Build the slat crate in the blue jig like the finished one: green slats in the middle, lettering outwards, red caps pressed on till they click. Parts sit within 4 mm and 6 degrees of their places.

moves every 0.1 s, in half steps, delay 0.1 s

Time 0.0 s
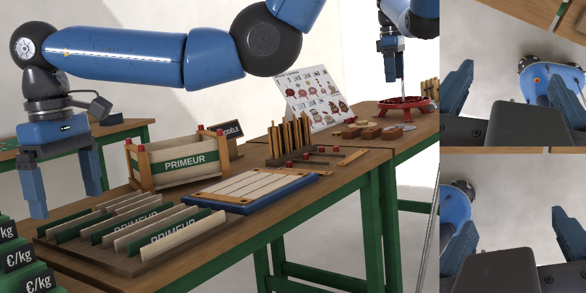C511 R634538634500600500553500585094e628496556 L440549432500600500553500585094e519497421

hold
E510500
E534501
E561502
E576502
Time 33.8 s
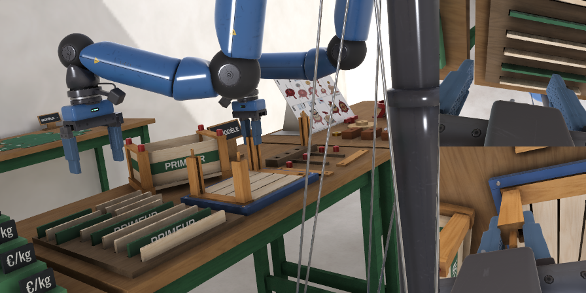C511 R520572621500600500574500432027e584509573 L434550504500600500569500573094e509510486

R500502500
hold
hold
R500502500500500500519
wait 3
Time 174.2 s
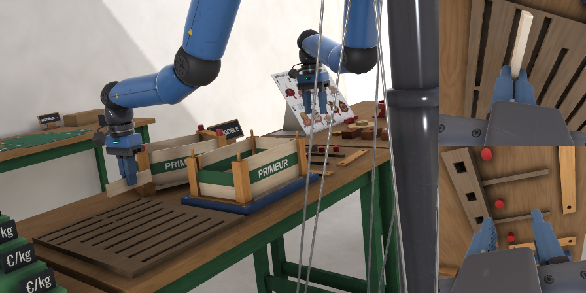C511 R576560659500600500574500433046e594514583 L436572569499600500580501440007e494506513

L545410495500464497500
L564432492499454499500
L578456489499442499500
L587478489500436500500
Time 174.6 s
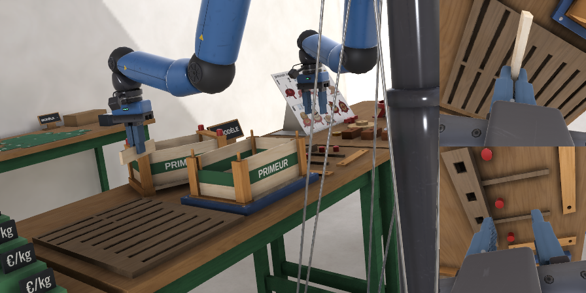C511 R576560660500600500574500433046e594514583 L448555567499600500595501467007e503510508

L587494489500436500500
L587500489500436497500
L584502489500436497500
L584504489500436500500
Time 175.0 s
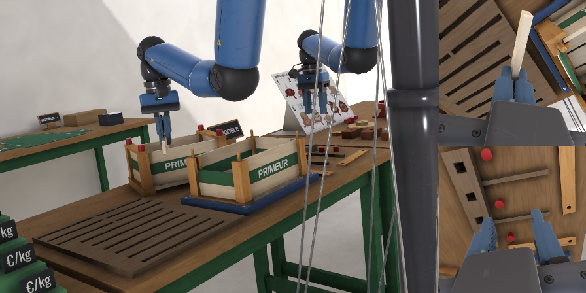C511 R576560659500600500574500433046e594514583 L467553565500600500599500516007e513514500

L584506489500436500500
L581506489500440497500
L574508491500446497500
L555506494500458500500
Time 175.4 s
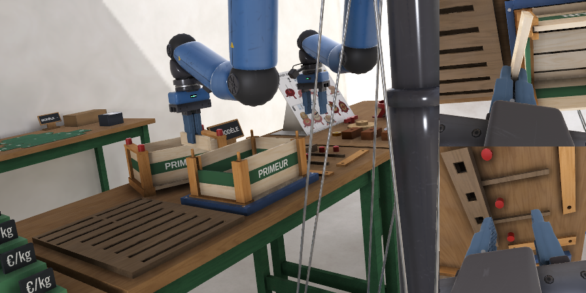C511 R576560659500600500574500433046e594514583 L485554563500600500580500559007e520516492

L537504495500470500500
L518504496500484497500
hold
hold
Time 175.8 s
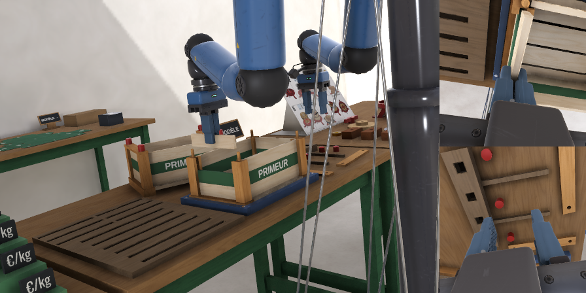C511 R576560659500600500574500433046e594514583 L492556562500600500568500574007e522516490

hold
L500502500503500503500
L499508501504500504500
L500512500504500504500
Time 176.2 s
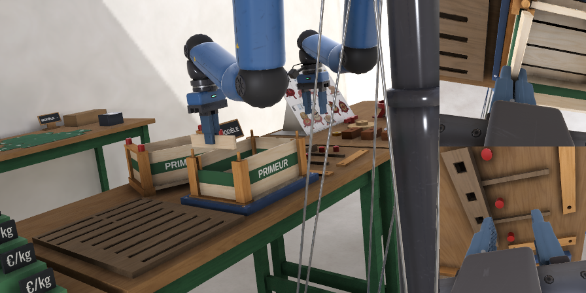C511 R576560660500600500574500433046e594514583 L492556562499600501568500574007e522516489

L501514499504500504500
L500516500504500504500
L500516500
L500516500
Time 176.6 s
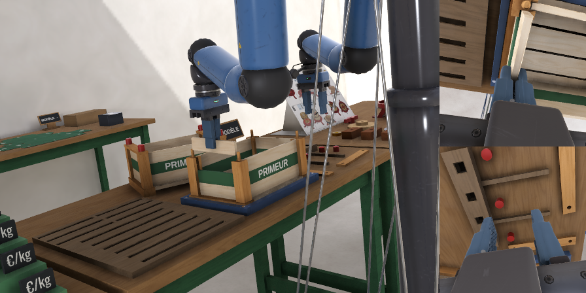C511 R576560659500600500574500433046e594514583 L492560562496600504568500574007e523516487

L500516500
L501510499501500501500
L503506497
L504502496
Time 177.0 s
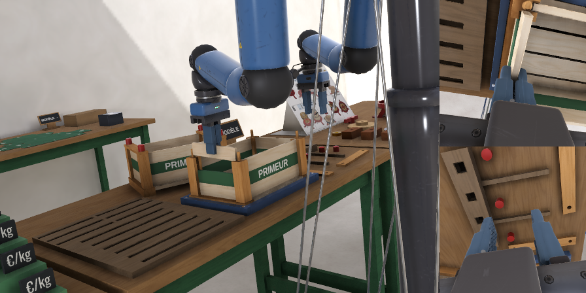C511 R576560660500600500574500433046e594514583 L492563562496600504568500574007e524516485

L503502497499500499500
L501504499497500497500
L500506500496500496500
L499510501494500494500
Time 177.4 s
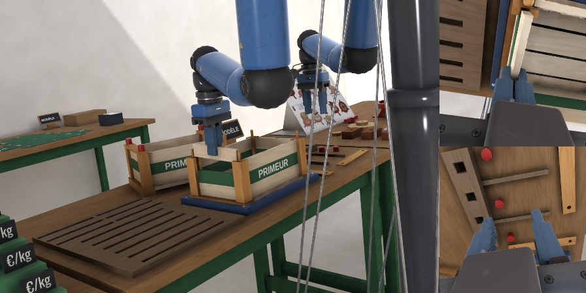C511 R576560659500600500574500433046e594514583 L493564561497600503568500574007e524516486

L497512503494500494500
L499508501
hold
hold
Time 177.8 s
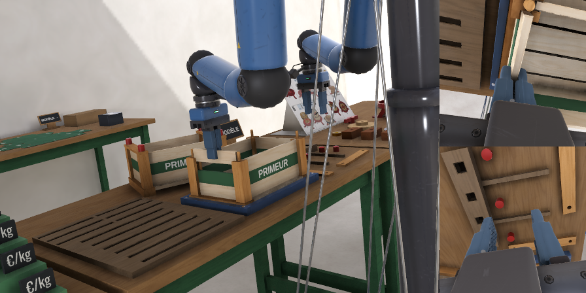C511 R576560660500600500574500433046e594514583 L492566562500600500568500574007e523516488

L500514500
L500528500
L500528500
L500520500
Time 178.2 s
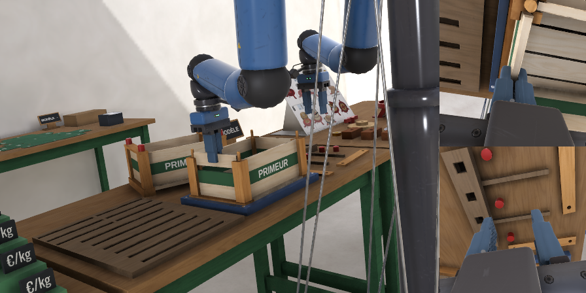C511 R576560659500600500574500433046e594514583 L492570562500600500568500574007e523516488

L500510500
hold
hold
L500500500500500500527
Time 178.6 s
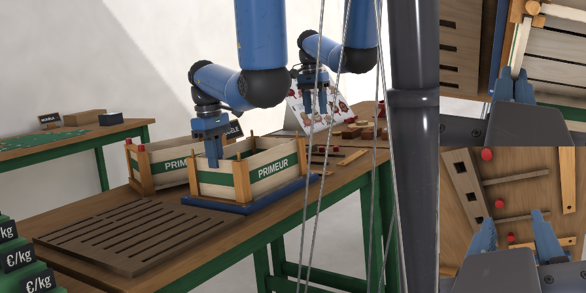C511 R576560659500600500574500433046e594514583 L492571562500600500568500574007e523516488

hold
hold
hold
hold
hold
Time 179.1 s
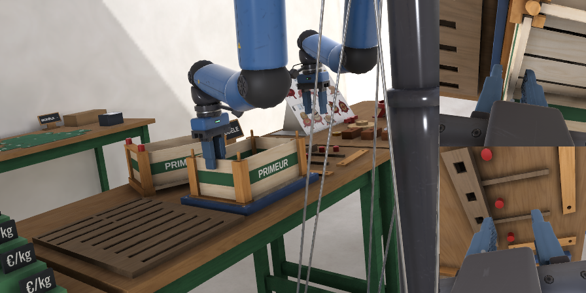C511 R576560659500600500574500433046e594514583 L492572562500600500568500574034e523516488

hold
hold
R496498493500492500504 L500486500
R489498483500480500500 L499464499
R482496470500466500500 L488444487
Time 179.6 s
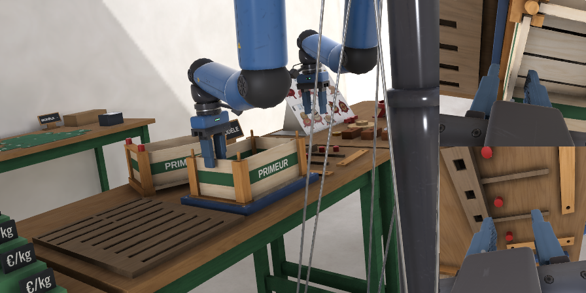C511 R575560658500600500579500438046e594514581 L492568562500600500568500574034e523516488

R474494458500454500500 L465434467
R470494451500446500500 L446438446
R469498447500442500500 L434450436
R467504445500440500500 L428470430
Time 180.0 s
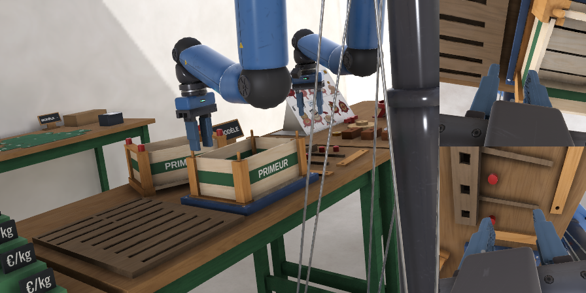C511 R569559647500600500597500474050e595516573 L481554551500600501568499574034e523516486

R467510448500440500500 L424488426
R467516448500440500500 L423498425
R467524448500440500500 L423502425
R467530448499440501500 L421504423
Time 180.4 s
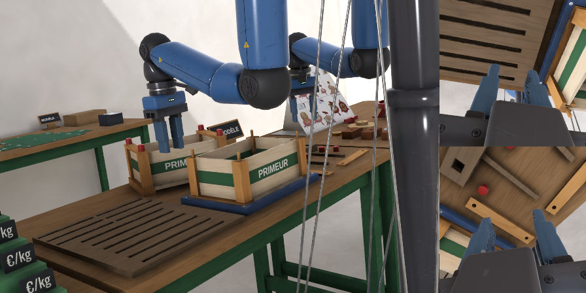C511 R561563636500600501598499521050e597516565 L464553535501600501568499574034e523516485

R467536448499440501500 L420506424
R469538450500442500500 L420508424
R471538453500446500500 L421508423
R477534461500456500500 L424508426
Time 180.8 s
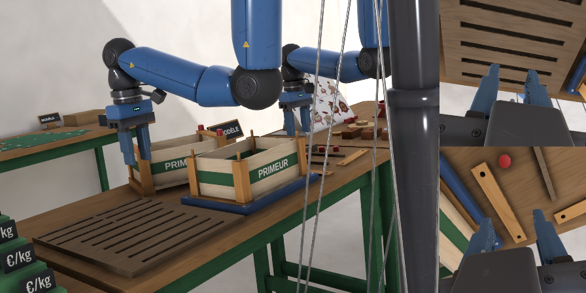C511 R555570626500600500582499557050e600517560 L449554520501600501568499574034e519516486

R484526471499468501500 L425506430
R489514483499482501500 L438506440
R494504494500494500500 L454504455
R500500500 L472502474
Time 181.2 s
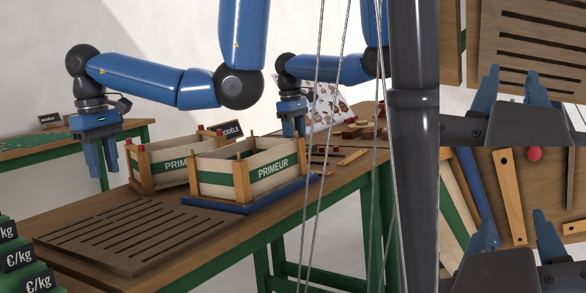C511 R552575620500600500568500573050e602516558 L433555505501600500568499574034e509515487

hold
L499500499
hold
hold
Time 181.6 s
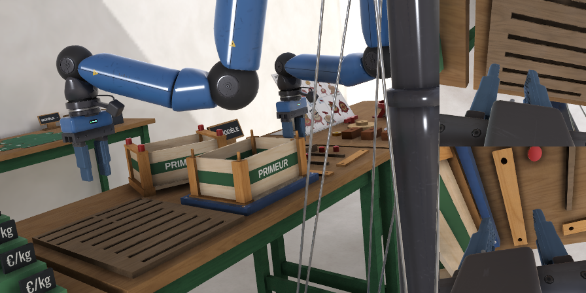C511 R552575620500600500568500573050e602516558 L432555504500600500568500574034e508515487

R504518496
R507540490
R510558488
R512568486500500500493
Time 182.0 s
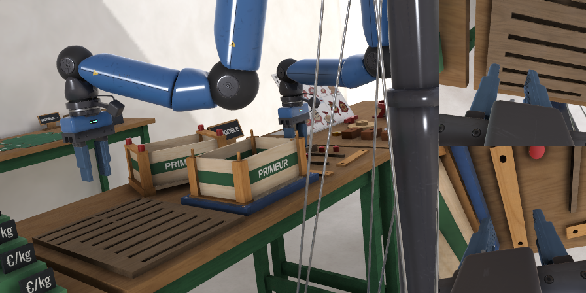C511 R553583619500600500568500573050e603516557 L432556504500600500568500574034e508515487

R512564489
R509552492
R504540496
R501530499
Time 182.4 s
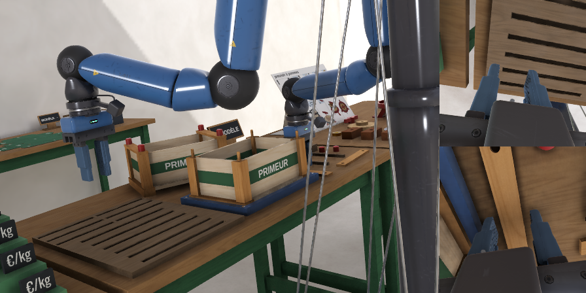C511 R555594617500600500568500573043e603516556 L432555504500600500568500574034e508515487

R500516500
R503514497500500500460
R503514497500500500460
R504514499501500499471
